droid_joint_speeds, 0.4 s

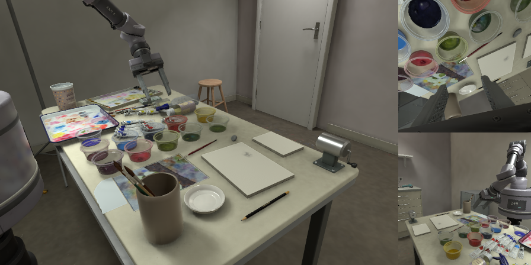R joints 8 63 69 -66 86 -59, 520 -232 188, -34 -58 -74, 75 -64 15, 62. Torso joints 196. Camera -146 -744 430, 79 43 -43, 46 -89 -4

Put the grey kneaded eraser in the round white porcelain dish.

[0.48, 0.04, -0.23, 0.74, -0.62, 0.15, 0.60, 0.000]
